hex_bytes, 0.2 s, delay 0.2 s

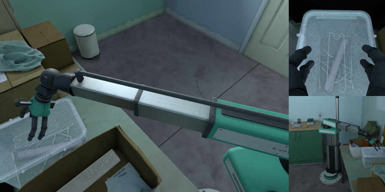R -466 683 402, -52 78 -34, -57 -2 82, 109, tips 19 -63 146, 18 63 147, -18 63 147, -18 -63 147. Camera 931, 0 77 64, 100 0 0

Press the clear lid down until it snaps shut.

804803802800800800214800800800800800800800800800800800800
